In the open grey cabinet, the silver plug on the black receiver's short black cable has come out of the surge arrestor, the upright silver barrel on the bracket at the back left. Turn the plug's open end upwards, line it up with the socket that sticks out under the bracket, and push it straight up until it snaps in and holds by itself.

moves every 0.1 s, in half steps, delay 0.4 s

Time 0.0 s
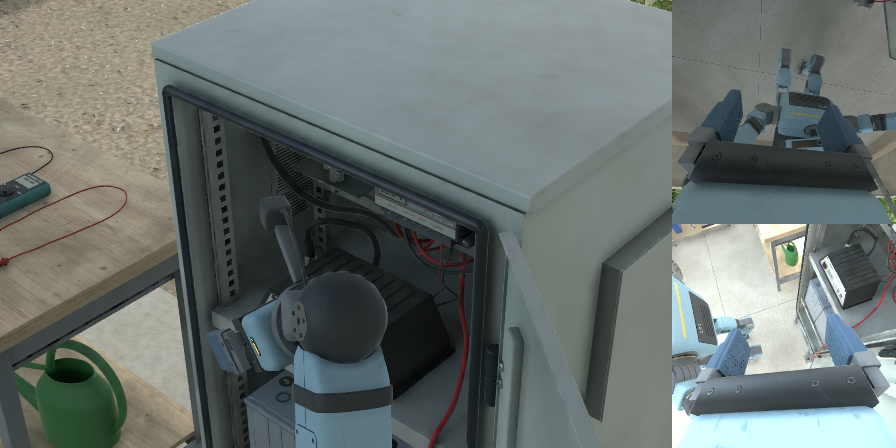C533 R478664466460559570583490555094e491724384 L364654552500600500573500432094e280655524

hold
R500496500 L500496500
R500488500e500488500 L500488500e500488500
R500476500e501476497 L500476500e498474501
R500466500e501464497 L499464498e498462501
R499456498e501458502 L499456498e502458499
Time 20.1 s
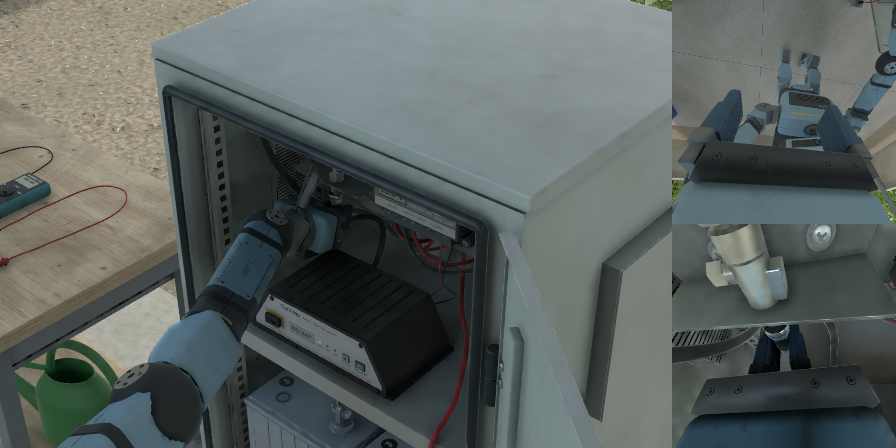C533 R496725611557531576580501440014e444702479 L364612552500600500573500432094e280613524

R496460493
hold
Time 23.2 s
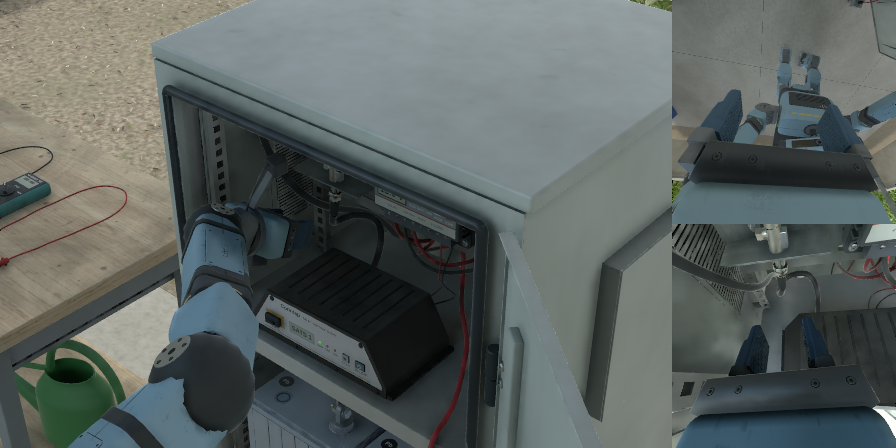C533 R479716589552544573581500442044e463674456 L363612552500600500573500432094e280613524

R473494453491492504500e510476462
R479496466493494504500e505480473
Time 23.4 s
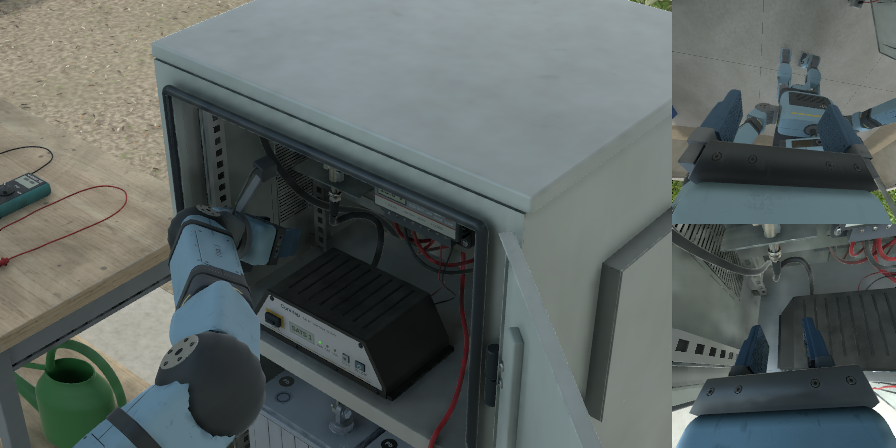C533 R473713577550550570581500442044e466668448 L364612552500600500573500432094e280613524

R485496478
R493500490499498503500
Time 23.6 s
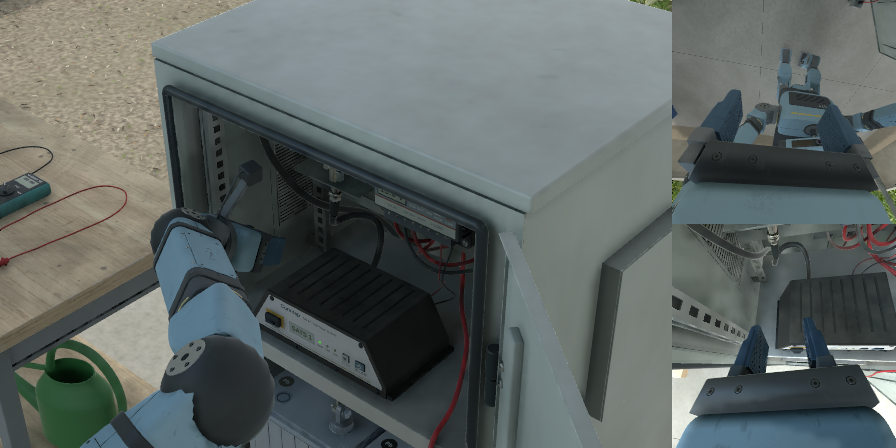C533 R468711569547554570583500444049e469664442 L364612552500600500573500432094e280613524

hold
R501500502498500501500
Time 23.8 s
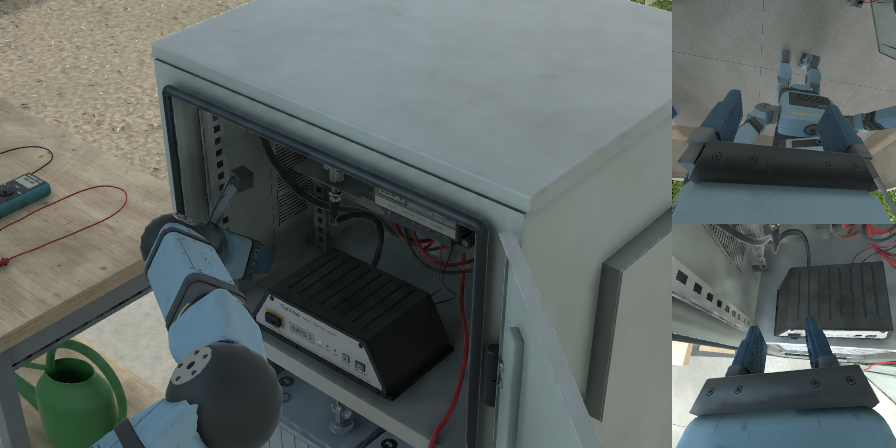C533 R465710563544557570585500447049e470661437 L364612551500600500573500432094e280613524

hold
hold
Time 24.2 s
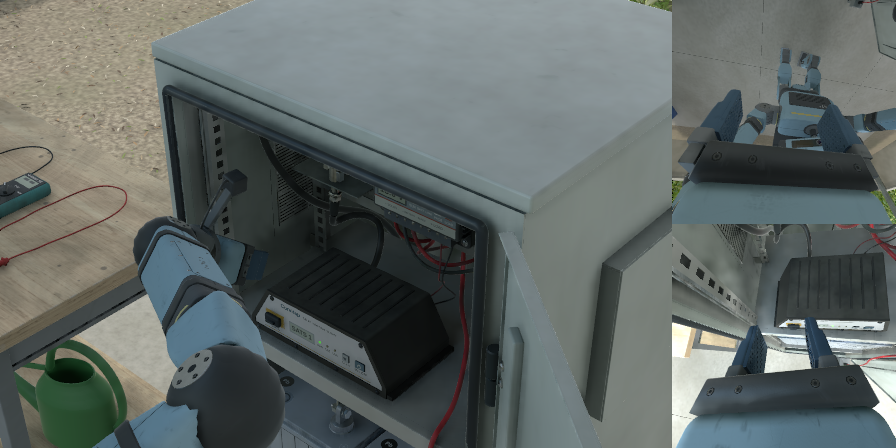C533 R463710560542558570586500448049e471660434 L363612552500600500573500432094e280613524

hold
hold
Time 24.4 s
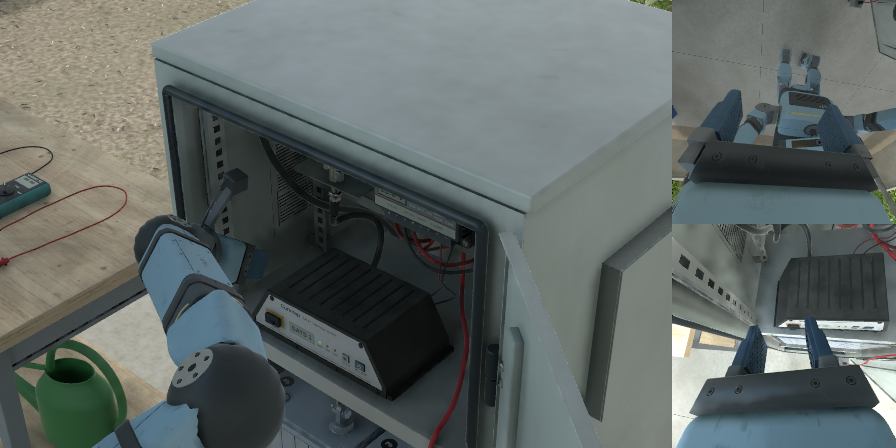C533 R463710560542559569586500448049e471660435 L364612552500600500573500432094e280613524

hold
hold
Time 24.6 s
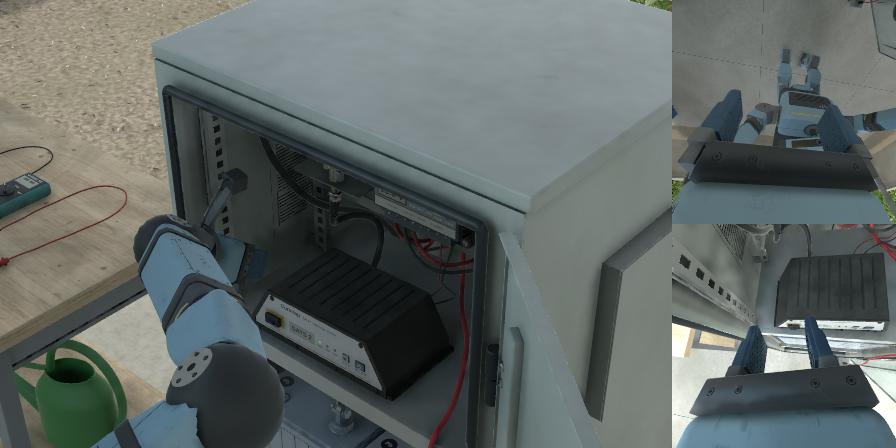C533 R463710561542559569586500448049e471660435 L364612552500600500573500432094e280613524

hold
hold
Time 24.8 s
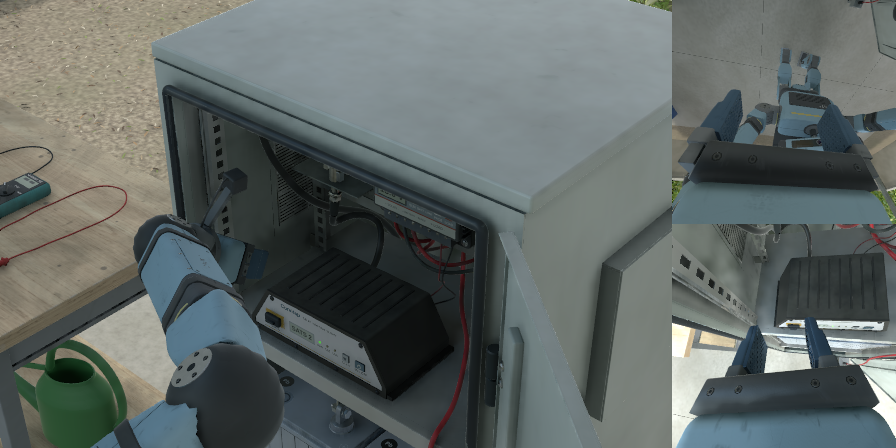C533 R463709560542559569586500448049e471660435 L364612552500600500573500432094e280613524

hold
hold
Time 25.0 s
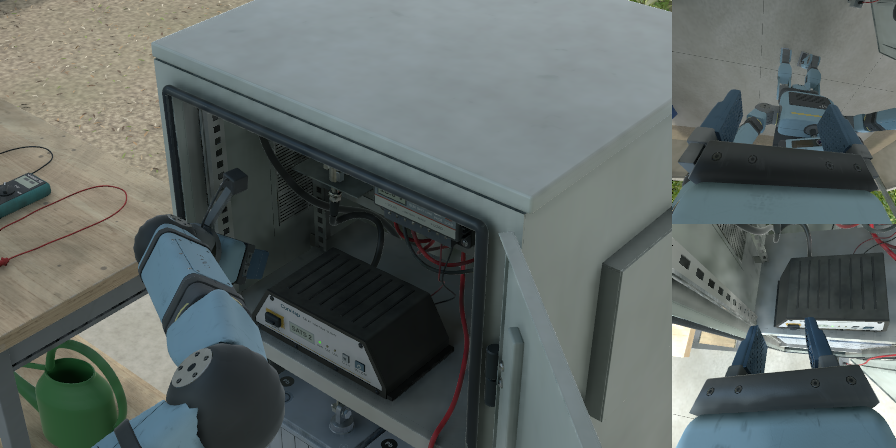C533 R463710561542559569586500448049e471660435 L364612552500600500573500432094e280613524

hold
hold
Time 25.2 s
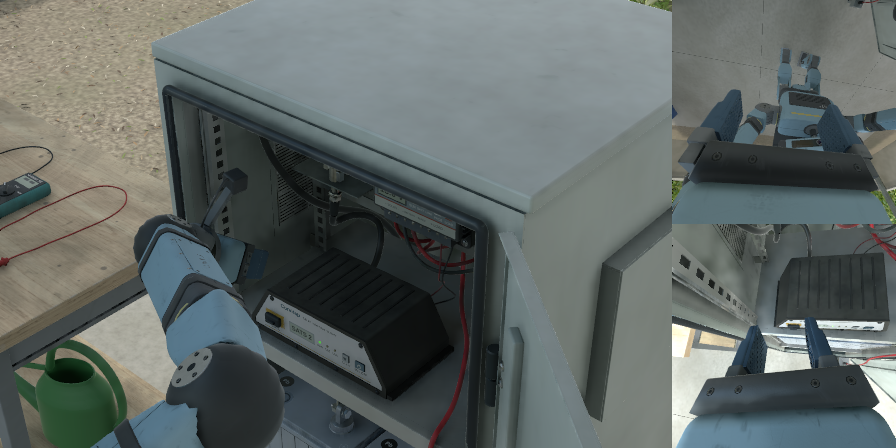C533 R463710561542559569586500448049e471660435 L364612552500600500573500432094e280613524

done
